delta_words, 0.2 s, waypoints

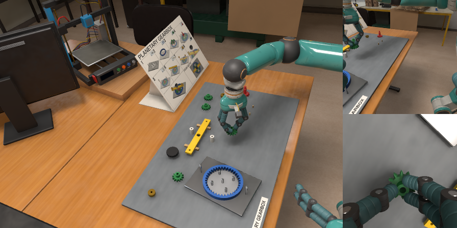R 133 731 754, 0 100 -1, -99 0 -12, 5, tips 0 -11 145, 12 11 147, -12 12 146. L 300 617 379, 14 26 96, 99 5 -15, 126, tips 0 75 145, 12 -74 147, -12 -74 147. Base. Camera 1575, -8 65 76, 99 12 0

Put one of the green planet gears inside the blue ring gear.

R left 7 near 56 cw 1 close 5t500506498i500495498m500496498 L right 0
